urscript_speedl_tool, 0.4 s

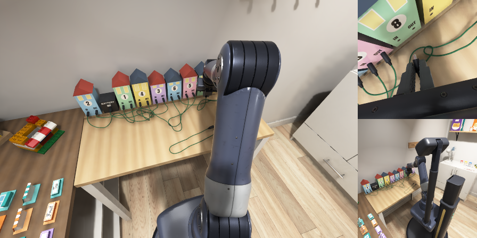R 145 524 651, 4 91 42, 100 0 -9, 11. Base. Head -16 48. Camera 601, 0 74 67, 100 0 0

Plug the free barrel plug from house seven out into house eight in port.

speedl(in_tool([0.045, -0.029, 0.071, 0.33, 0.00, -0.70]), a=5)
rq_move(255)
set_base([0.000, 0.000, 0.000])
set_head([0.00, 0.00])
